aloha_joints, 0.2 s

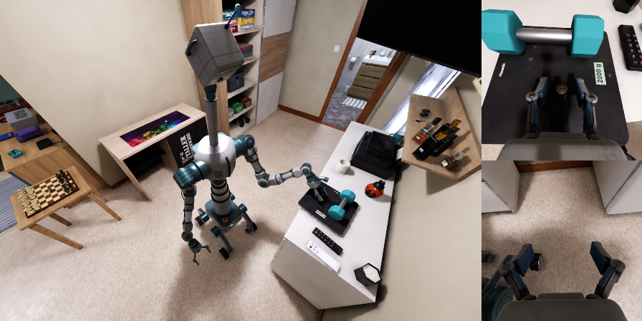R joints -22 -9 37 88 70 -39 92, 247 -363 447, 73 6 -68, 9 -100 0, 96. L joints 34 4 29 106 13 -87 154, 606 420 851, 77 1 -63, 2 -100 0, 48. Torso joints 266. Base. Camera 662 -384 1789, -52 48 -71, 68 73 0
[0.599, 0.062, 0.512, 1.857, 0.235, -1.527, 2.686, 0.50, -0.392, -0.156, 0.639, 1.532, 1.225, -0.689, 1.609, 1.00, 0.266, 0.000, 0.000, 0.000]

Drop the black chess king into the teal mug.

[0.599, 0.062, 0.513, 1.859, 0.235, -1.530, 2.686, 0.10, -0.392, -0.156, 0.639, 1.532, 1.226, -0.689, 1.609, 1.00, 0.266, 0.000, 0.000, 0.000]
